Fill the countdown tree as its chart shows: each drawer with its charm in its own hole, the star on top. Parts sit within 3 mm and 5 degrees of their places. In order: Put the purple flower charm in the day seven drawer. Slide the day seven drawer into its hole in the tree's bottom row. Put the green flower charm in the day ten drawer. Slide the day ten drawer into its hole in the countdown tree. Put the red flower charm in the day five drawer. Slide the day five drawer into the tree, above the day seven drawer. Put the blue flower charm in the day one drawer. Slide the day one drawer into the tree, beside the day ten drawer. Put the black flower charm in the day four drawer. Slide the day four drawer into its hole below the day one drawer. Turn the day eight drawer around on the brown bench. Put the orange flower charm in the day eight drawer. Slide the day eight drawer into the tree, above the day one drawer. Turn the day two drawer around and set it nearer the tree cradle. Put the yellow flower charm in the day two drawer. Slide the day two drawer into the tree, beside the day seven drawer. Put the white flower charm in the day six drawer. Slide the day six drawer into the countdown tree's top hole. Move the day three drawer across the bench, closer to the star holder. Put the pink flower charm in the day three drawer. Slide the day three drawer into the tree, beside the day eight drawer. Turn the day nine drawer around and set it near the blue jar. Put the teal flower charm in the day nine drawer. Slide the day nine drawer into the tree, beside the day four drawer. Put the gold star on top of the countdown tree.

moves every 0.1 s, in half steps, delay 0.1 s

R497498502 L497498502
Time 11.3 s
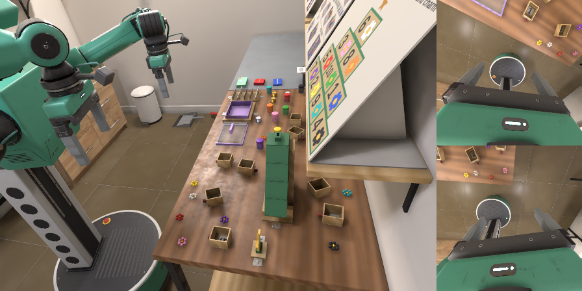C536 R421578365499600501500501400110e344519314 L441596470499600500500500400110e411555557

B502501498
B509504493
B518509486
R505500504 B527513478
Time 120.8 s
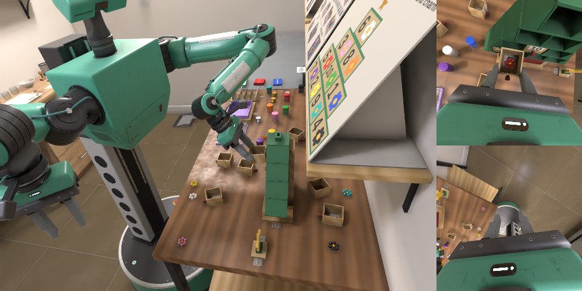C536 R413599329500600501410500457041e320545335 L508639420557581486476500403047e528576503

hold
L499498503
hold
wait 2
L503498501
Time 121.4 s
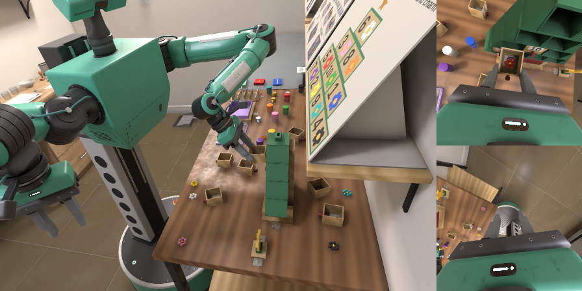C536 R413599329500600501410500457041e320545335 L508639420557581486476500403047e528575503

L507498500
L507498500499500503500
L507498500
L507500500
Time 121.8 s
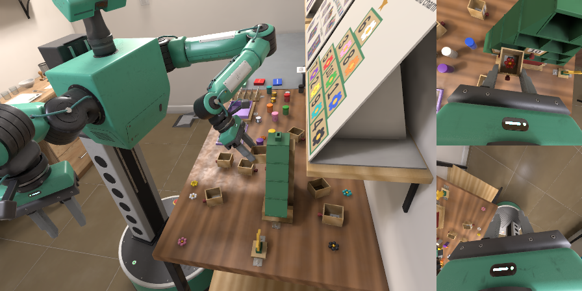C536 R413599329500600501410500457041e320545335 L509639420556582486476499403047e528576504

L507500500
L507500500
L508500502
L508500502501500504500
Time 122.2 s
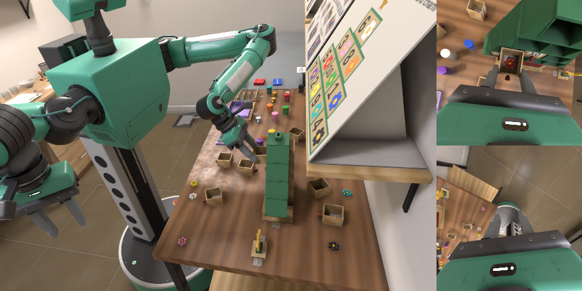C536 R413599329500600501410500457041e320545335 L511640419556582486476499403047e528576505

L507496500503500508500
L507494500501500509500
L507494500501500509500
L506494501501500509500
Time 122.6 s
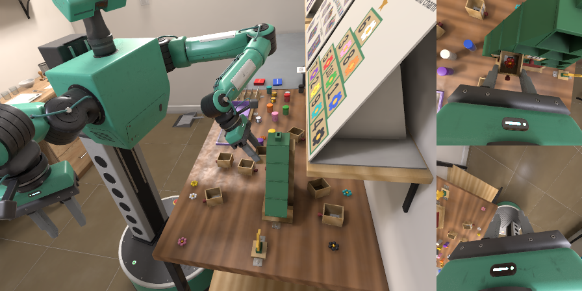C536 R413599329500600501410500457041e320545335 L513639419551585486476499403047e528576506

L506494501503500508500
L506496501
L507498500
L509498499
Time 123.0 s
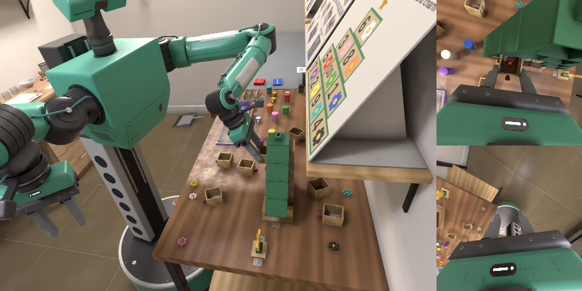C536 R413599329500600501410500457041e320545335 L514639419547587488476499403047e529576508

L510498501
L508498502
L508498502
L507498500
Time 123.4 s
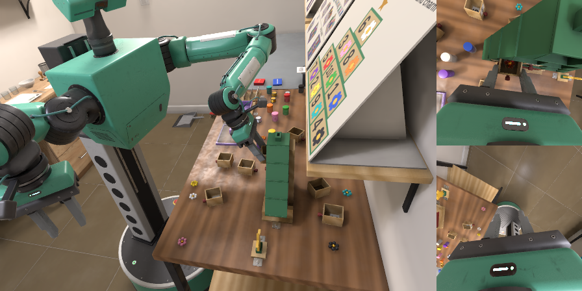C536 R413599329500600501410500457041e320545335 L516639418547587488476499403047e529576508

L509498499
L509498499
L507498500500500500510
L504498502
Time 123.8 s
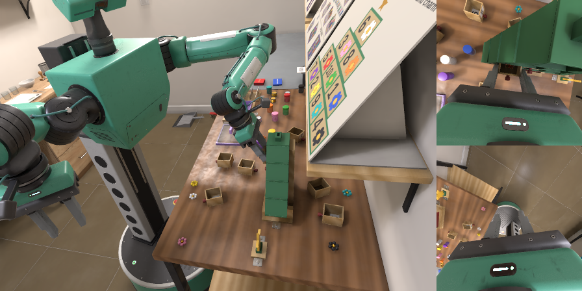C536 R413599329500600501410500457041e320545335 L519639418547587488476499403047e529576509

hold
hold
hold
L495500503
L491500504
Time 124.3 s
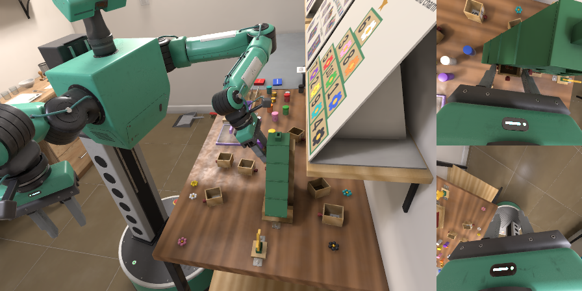C536 R413599329500600501410500457041e320545335 L519639418547587488476500403057e529576509

L487500506
L487500506
L489500505
L489500505
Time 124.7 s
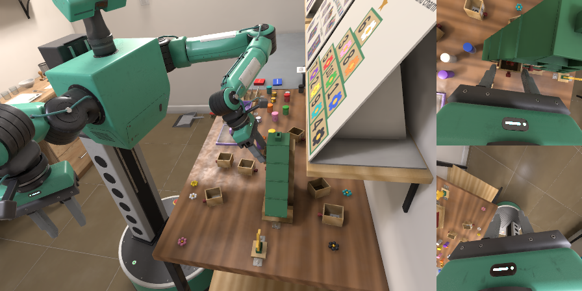C536 R413599329500600501410500457041e320545335 L516639418547587488476500403057e529577508

L489500505
L489500505e498494494
L489500505
L489500505
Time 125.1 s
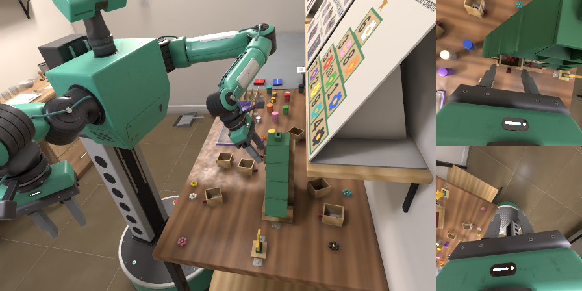C536 R413599329500600501410500457041e320545335 L514640419547587488476500403057e529576508

hold
hold
L499498503498500501469
hold
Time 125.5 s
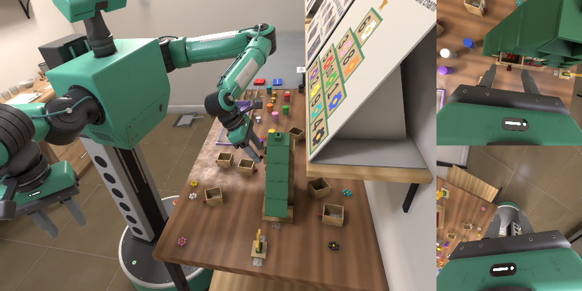C536 R413599329500600501410500457041e320545335 L513640419547587488476500403057e529576507

hold
hold
hold
L503500501
L507500500
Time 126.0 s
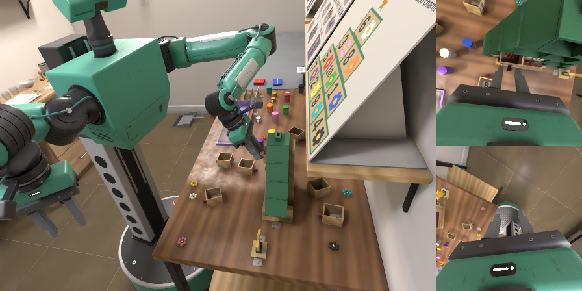C536 R413599329500600501410500457041e320545335 L513640419547588487476499403026e529576508

L510498501
L512498499
L511498498
L509498499
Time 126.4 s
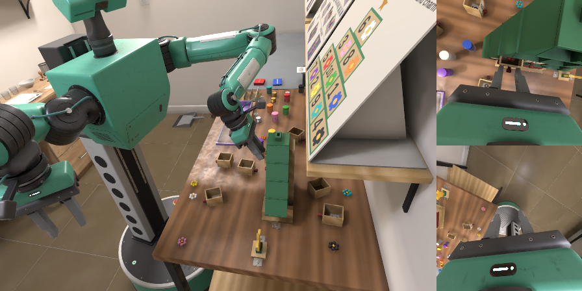C536 R413599329500600501410500457041e320545335 L515640418547588488476499403026e529577508

L510498501
L510498501
L510498501
L510498501
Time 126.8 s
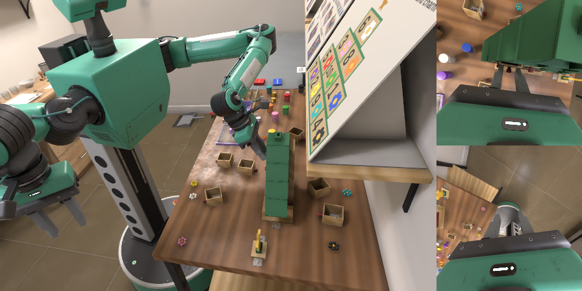C536 R413599329500600501410500457041e320545335 L518640418547588487476499403026e529577509

L510498501
L509498499
hold
L506498501
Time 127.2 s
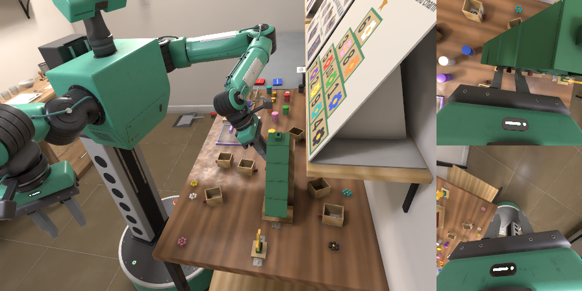C536 R413599329500600501410500457041e320545335 L520640417546588488476499403026e529577509

L499500503
hold
hold
hold
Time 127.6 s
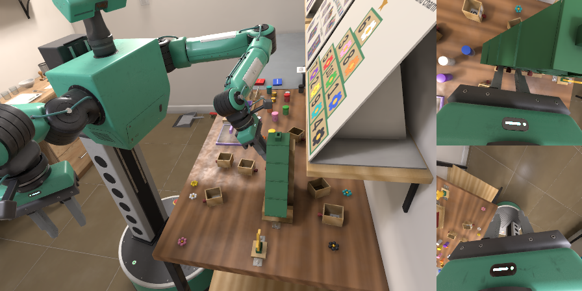C536 R413599329500600501410500457041e320545335 L520640417546588487476499403026e529577509

hold
hold
L483498507502500499500
L468498514503502498500
L467498527502510499500
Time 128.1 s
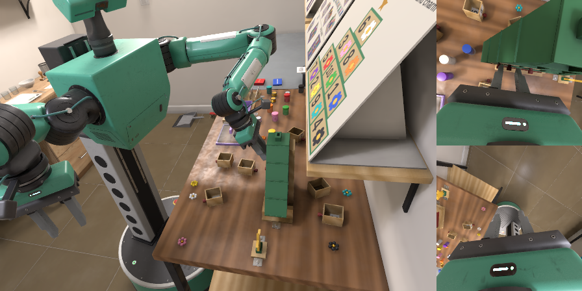C536 R414599329500600501410500457041e320545335 L517640418547588488476500403026e529577509

L481502544501518502513
L513510570499526503500
L544520591499532503500e501504631
L556526602502532503500e492502647
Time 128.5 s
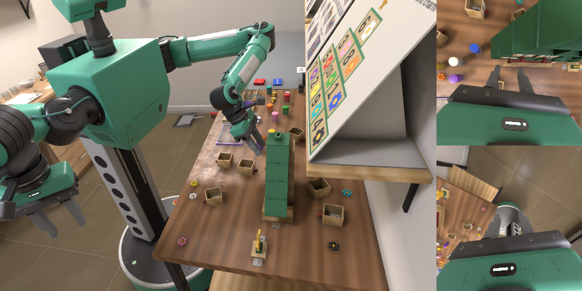C536 R413599329500600501410500457041e320545335 L517641429544588481461500408039e530578519

L559526603502532503500e479508649
L559526600501532502500e468508646
L561524599501530502500e458504636
L566522600501528502500e450502624
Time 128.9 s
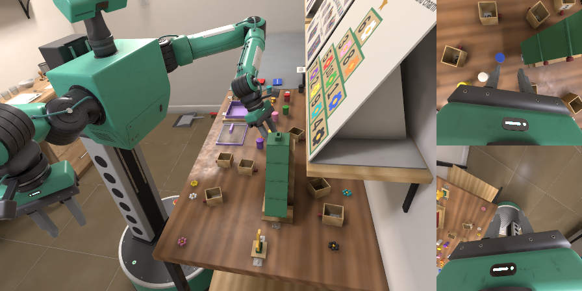C536 R413599329500600501410500457041e320545335 L530647451537589472440500420039e525579552

L571522597501526502500
L580520588503522501500
L586520579503520501500
L595520571502518499500
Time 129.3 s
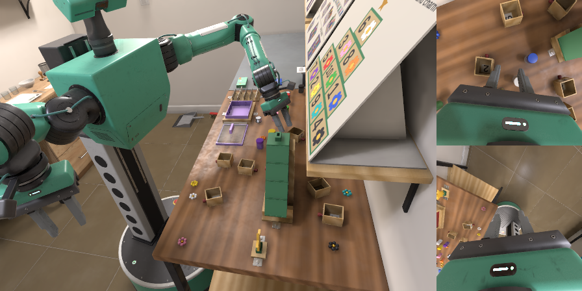C536 R413599329500600501410500457041e320545335 L544652469531589467427500431039e514580576

L601518565502516499500e484502520
L604516558502514499500e496500505
L606514555500512500500e504506495
L608516551502512499500e514510481
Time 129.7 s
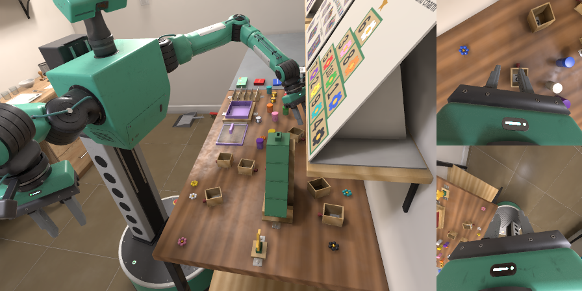C536 R413599329500600501410500457041e320545335 L569657485526590464418500442039e510580582

L609514545502514499500
L604514541503520501500
L594514536503522501500
L560512522502522499500
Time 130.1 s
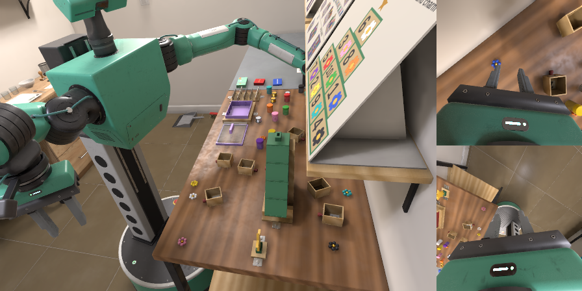C536 R414599329500600501410500457041e320545335 L592660495520590462412499453039e514584576

L528508510502520499500
hold
hold
hold
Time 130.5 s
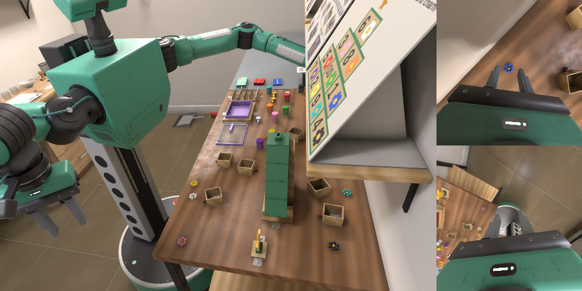C536 R414599329500600501410500457041e320545335 L599662497515590460407500463039e517587571

L498498501
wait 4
L497498499
hold
hold
hold
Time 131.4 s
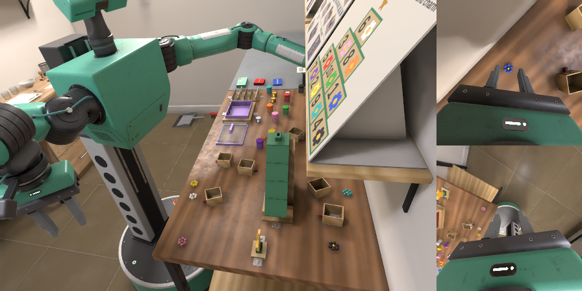C536 R413599329500600501410500457041e320545335 L598662496516590460407500463039e517587571

L499508498502502499500
L499520496
L501534494
L501542494500502500500e510516479
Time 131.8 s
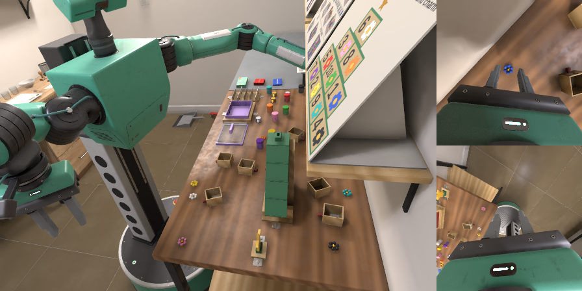C536 R413599329500600501410500457041e320545335 L599665496516591461407501464039e518588570

L501534497
L497520499
L496508501
L498502501500500500461
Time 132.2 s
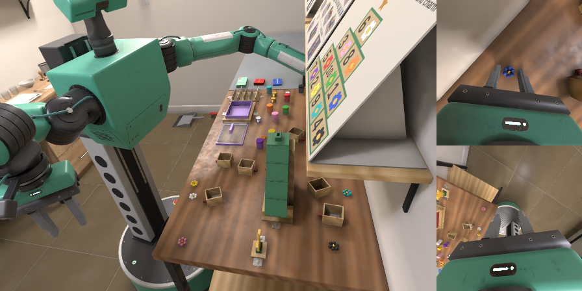C536 R414599329500600501410500457041e320545335 L599672495515591461407500464039e519591567

hold
hold
hold
L498494501
L498482501
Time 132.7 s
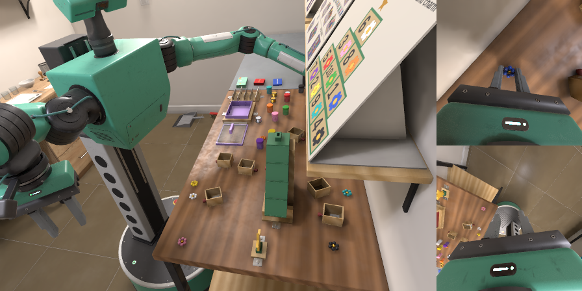C536 R413599329500600501410500457041e320545335 L599672495515591461407500464027e519591567

L493468500
L466462492500504500500
L436462483500508500500
L410466476500512500500e477474542
